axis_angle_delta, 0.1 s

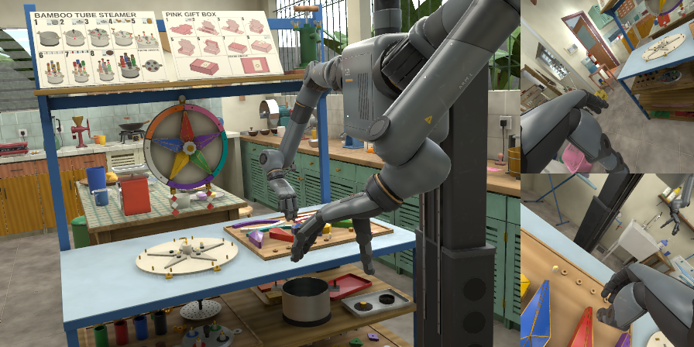R 230 -494 924, 0 1 -100, -23 97 1, 19, tips 17 29 123, 25 65 124, 6 65 124, -13 40 66. L 300 368 1083, 18 -10 -98, -86 47 -20, 96, tips 17 13 122, 29 -106 123, 6 -107 125, -18 -107 121. Base. Camera 504 1133 1381, -11 -98 -18, -99 12 -7

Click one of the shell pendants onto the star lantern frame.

right position: -4.6 -0.9 0.0; rotation: 0.00 0.00 1.00 9.5; gripper: 2.0; thumb: 0.0 0.0 0.0; index: 0.0 0.0 0.0; middle: 0.0 0.0 0.0; ring: 0.0 0.0 0.0
left position: 0.0 0.0 0.0
base: 0.0 0.0 0.0
